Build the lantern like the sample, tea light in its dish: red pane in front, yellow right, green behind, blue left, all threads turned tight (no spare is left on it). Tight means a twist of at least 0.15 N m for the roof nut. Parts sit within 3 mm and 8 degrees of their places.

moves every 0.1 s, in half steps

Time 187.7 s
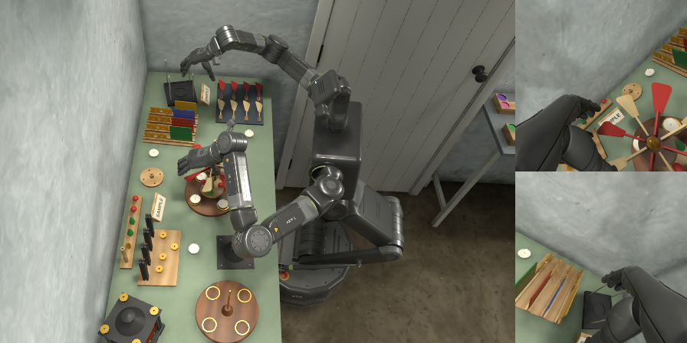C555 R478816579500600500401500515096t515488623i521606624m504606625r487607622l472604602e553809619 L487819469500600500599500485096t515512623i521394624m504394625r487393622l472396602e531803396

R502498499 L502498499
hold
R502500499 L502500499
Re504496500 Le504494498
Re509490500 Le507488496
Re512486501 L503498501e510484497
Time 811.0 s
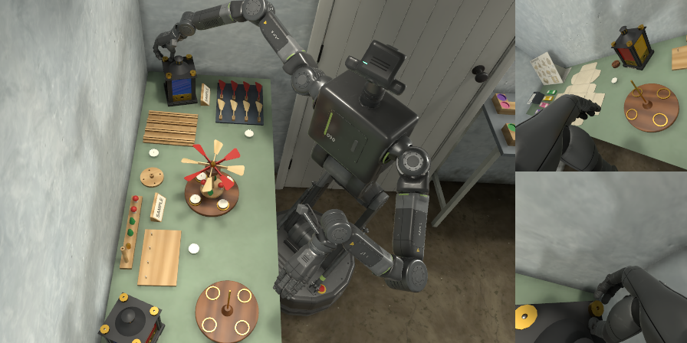C555 R440834622500600500404500527028t514525624i524568625m506568625r491540561l479540555e532751598 L560806373500600500574500567096t515512623i521394624m504394625r487393622l472396602e642801374

R501498497500438500500t501505500i500495500m500496501r499501505l500499505
R500498496502432499500r500500504
R500496496501456502500i500495500m500495500
R500496496501508502500t501500500i500498500m500499500
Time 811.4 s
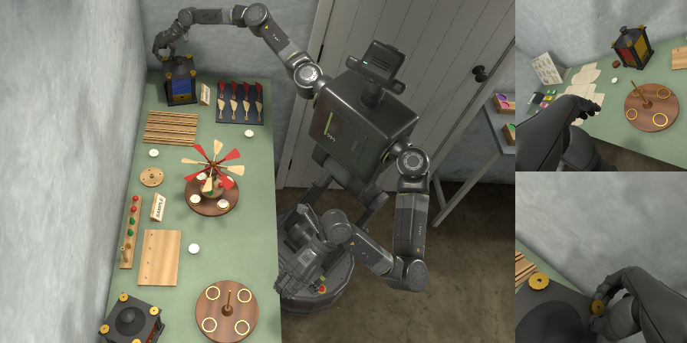C555 R440834622500600499401500487021t515529624i524564626m506564626r490540566l478539560e533762600 L560806373500600500574500567096t515512623i521394624m504394625r487393622l472396602e643801374

R501496497502550499500t501511497i499495498m500495498r500500499l501501499
R503494496502564499500t502518494i499492497m500493496r500500497l501500497
R501494497501562502500i498491497m500493497
R499494498499558503500t502517495i498490497m500492497r500500497l501500497
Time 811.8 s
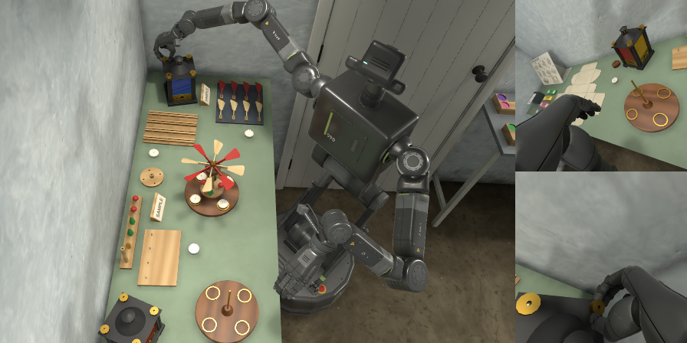C555 R441834621501600500403501525016t515532623i524563625m506562625r490540563l479539557e532752599 L560806372500600500574500567096t515512623i521394624m504394625r487393622l472396602e643801374

R498494496499556503500t502517495m500492497r500500497l501500497e462450461
R498494496500560500500t502518494
R500494496500564500500t503516495i499492497m500494497r500500497l500500498
R501494497500566500500l500500498
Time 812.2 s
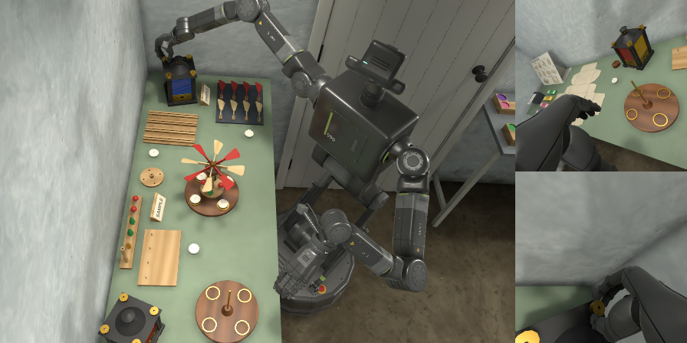C555 R440834621501600500421501561016t514531624i524563625m506562625r491540560l480539554e525743590 L560806373500600500574500567096t515512623i521394624m504394625r487393622l472396602e642801374

R501496497501578502500t502507498i499496499m500497499r500500499l500500499
R498494496501594502500t501500500i499500500m500499500r500500501l500500501
R499494498500568500500t501499500i500501500m500501500
R502496499498492501500t501498500i500502500m500501500
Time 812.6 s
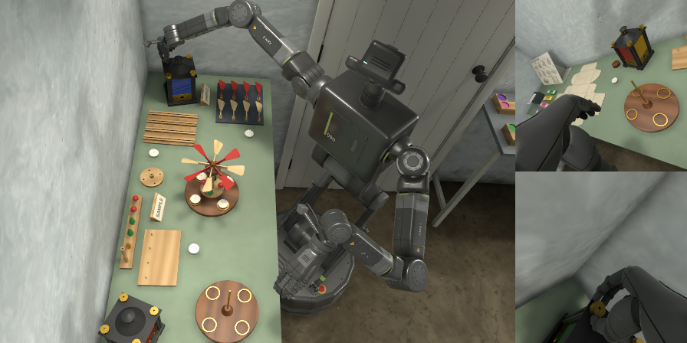C555 R440834621500600500462500593019t513530624i524563625m506564626r491540560l479539554e518747586 L560806373500600500574500567096t515512623i521394624m504394625r487393622l472396602e643801374

R504496500498432501500t501498500i500503500m500501499r500500501
R506496499500416500500t501498500i500503500m500502499
R504498500500424500500
R503498501500432500500
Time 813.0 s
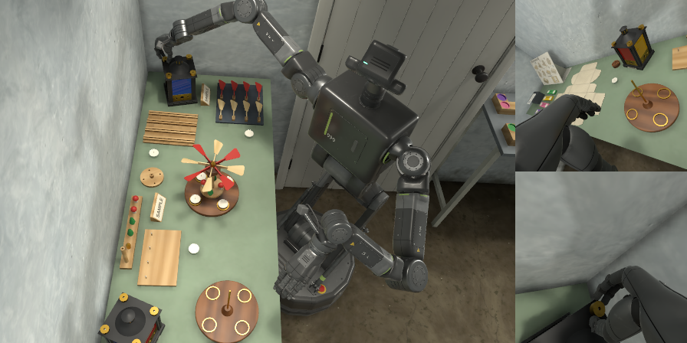C555 R440834621500600500423500564024t514527624i524566625m506566624r491540561l479539555e524743590 L560806372500600500574500567096t515512623i521394624m504394625r487393622l472396602e643801374

R503498501500438500500i500501500m500501500r500500502l500500502
R503498501502442499500t501499500m500502500r499500503
R502498499502442499500m500501501r499500503
R502498499500442500500m500501501l500500502
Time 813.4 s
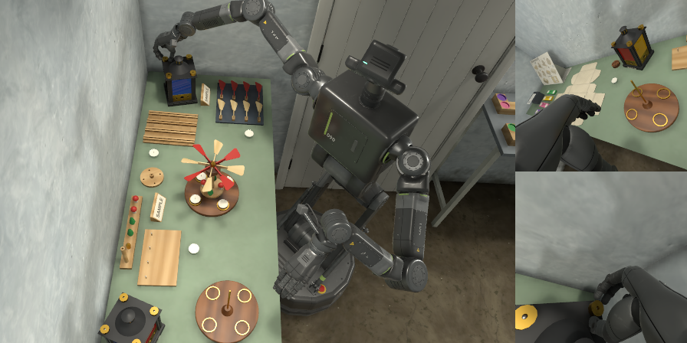C555 R440834622500600500404500528026t514526624i524567625m506568625r490540564l479539557e532751598 L560806373500600500574500567096t515512623i521394624m504394625r487393622l472396602e642801374

R501498497500438500500t501504501i500496501m500496501r500501503l500500503
R501498497500432500500m500495500
R498496496501454502500t500504500i500495500m500495500
R500496496501504502500t500502499i499498499m500499499
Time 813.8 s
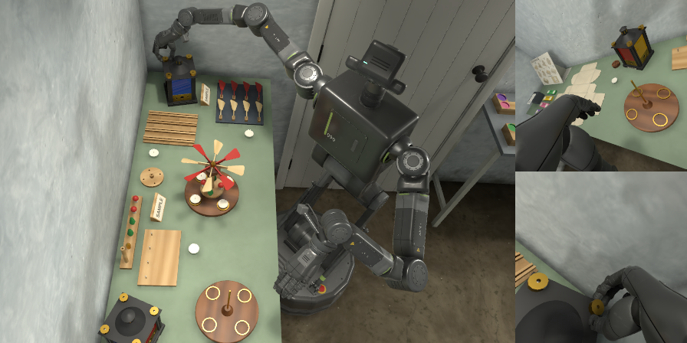C555 R440834622500600499401500488020t515529625i524564626m506564625r490541566l478539559e533762600 L560806373500600500574500567096t515512623i521394624m504394625r487393622l472396602e643801374

R503496496502548499500t501510497i499496498m500497498r500500498l501500498
R503494496502562499500t502517495i499494498m500495497r500500497
R500494496501560502500t502517494i499492497m500493497l501500497
R498494496499558503500t503518494i498491497m500492497r500500497l501500497
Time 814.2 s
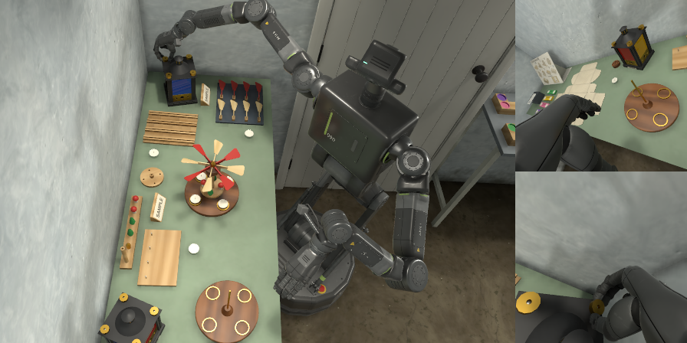C555 R441834622501600500403501524017t514532624i524564625m506563624r490541564l479539557e532752599 L560806372500600500574500567096t515512623i521394624m504394625r487393622l472396602e643801374

R498494496498556501500t503517494r500500497e462450459
R498494496500558500500t504520493i498489497m499490496r500500497l501500498
R498494496500562500500t504523492i498488497m499489496r500500497l500500498
R498494496501566502500t504525490i498487496l500500498
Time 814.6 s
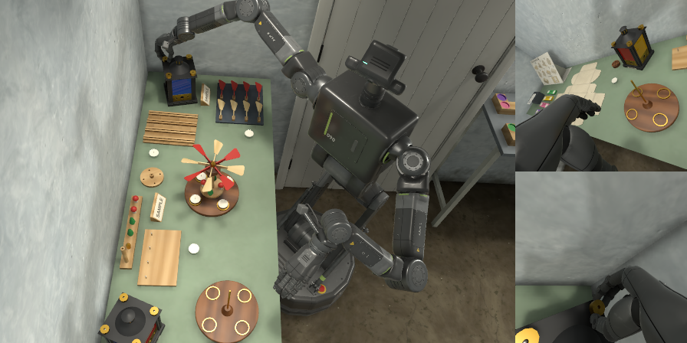C555 R441834621501600500420501560016t514532624i524563625m505562624r490540561l479539554e524743590 L560806373500600500574500567096t515512623i521394624m504394625r487393622l472396602e642801374

R498494496501576502500t503513496i499494498m500495498r500500499l500500499
R498494496500592500500t501500500i500501500m501500500r500500501l500500501
R499494498500574500500t501499500i500502500m501501500
R499496498500502500500t502498500i500503500m501502500
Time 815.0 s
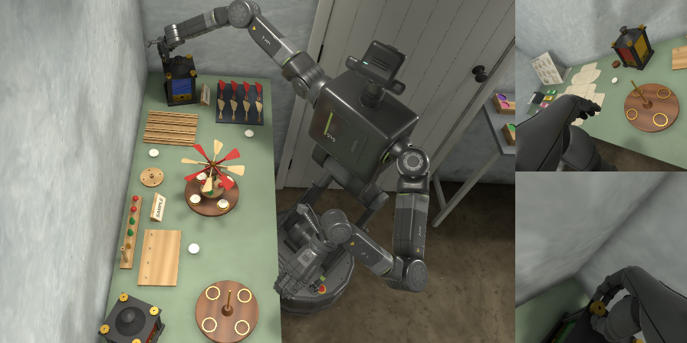C555 R440834621500600500462500592019t513530624i524564625m506564625r490540560l479539554e517746584 L560806373500600500574500567096t515512623i521394624m504394625r487393622l472396602e642801374

R502496499500436500500t502498500i500503500m500501499r500500501
R506494499498416501500t501498500m500502499
R507496501498424501500
R504498503500432500500
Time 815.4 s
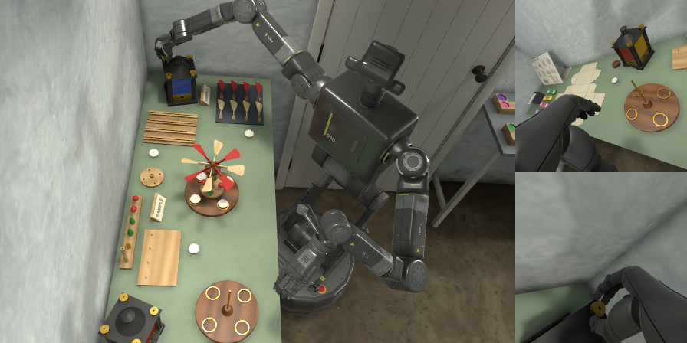C555 R440833621500600499424501565024t514528624i524567625m506566624r490540561l479539555e523743589 L560806372500600500574500567096t515512623i521394624m504394625r487393622l472396602e642801374

R501498502500438500500t500499500i500501500r500500502l501500502
R501498502500442500500t501498500m500501501l500500502
R502498499500442500500i500501500
R501498497503442501500i500501500m500501501r500500502l500500502
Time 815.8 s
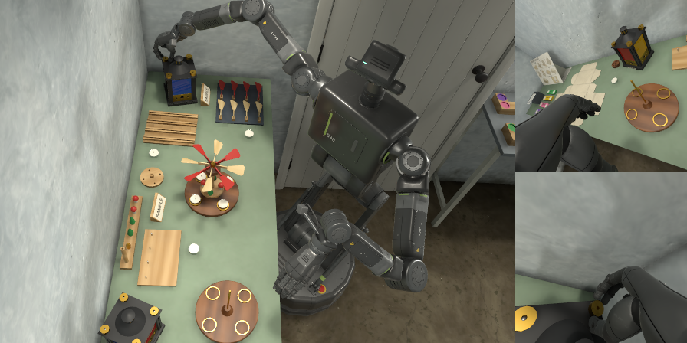C555 R440834622500600499404501529026t515526624i524567625m506567625r491540563l479539557e531751598 L560806373500600500574500567096t515512623i521394624m504394625r487393622l472396602e642801374

R501498497503440501500t500503500i500496500m500497500r500500503l500500503
R501498497500436500500m500495500
R500496496500438500500t500504500i500495500
R499494494501460502500t500503500i499500500m500497500
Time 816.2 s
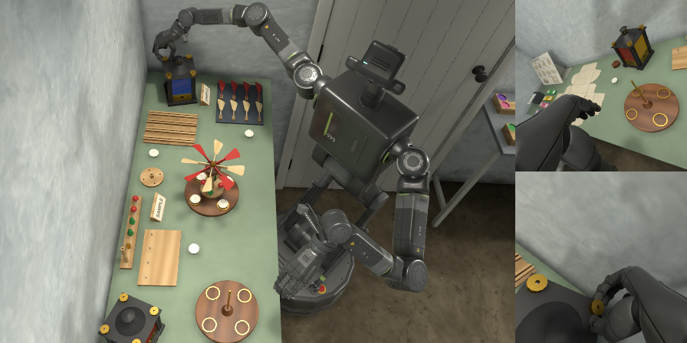C555 R440834622500600499401500487021t515529624i524564626m506564625r491540566l479539559e532762600 L560806373500600500574500567096t515512623i521394624m504394625r487393622l472396602e642801374

Rt501500500i500499500m500499500
Rt501513497i499493498m500494498r500500498l500500499
R501496497500500500500t502520494i499489497m500491496r500500497l501500497
Rt501514496i499493498m500494497
